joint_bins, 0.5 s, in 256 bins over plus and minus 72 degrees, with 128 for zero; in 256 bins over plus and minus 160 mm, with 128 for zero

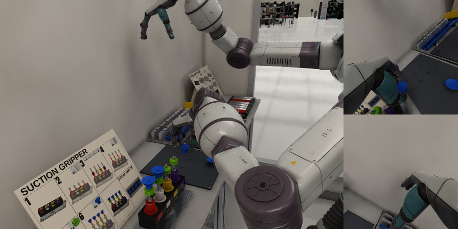R joints 97 11 -34 76 33 -111 31, 836 -54 583, 0 0 -100, 100 0 0, 119, tips 21 -14 152, 30 130 154, 6 130 155. L joints 62 54 -57 124 42 -73 47, 624 156 167, 3 -1 -100, -96 27 -4, 34, tips 21 -30 153, 34 -85 154, 9 -85 154. Torso joints 543. Base. Camera 262 1032 670, 40 -84 -36, -91 -42 -4

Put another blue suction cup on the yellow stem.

128 128 128 128 128 128 128 255 128 128 128 128 128 128 128 128 128 129 145 140 130 140 126 131 41 128 126 128 128 128 128 128 128 128 128 128 128 128
